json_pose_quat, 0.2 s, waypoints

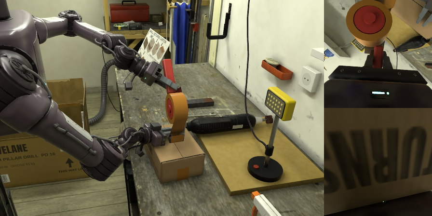R 586 102 116, 98 15 -16, -15 99 0, 15. L 560 68 333, 76 -43 -49, 4 78 -62, 22. Base. Camera 191 -799 765, 31 82 -48, 94 -34 1
{"right": {"position": [0.586, 0.102, 0.116], "rotation": [0.646, -0.058, 0.760, 0.047], "gripper": 0.015}, "left": {"position": [0.560, 0.068, 0.333], "rotation": [0.400, -0.120, 0.855, -0.307], "gripper": 0.022}, "base": [0.000, 0.000, 0.000]}

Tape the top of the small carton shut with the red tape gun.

{"right": {"position": [0.586, 0.100, 0.107], "rotation": [0.643, -0.062, 0.762, 0.043]}, "left": {"position": [0.557, 0.020, 0.329], "rotation": [0.398, -0.115, 0.858, -0.304], "gripper": 0.001}}
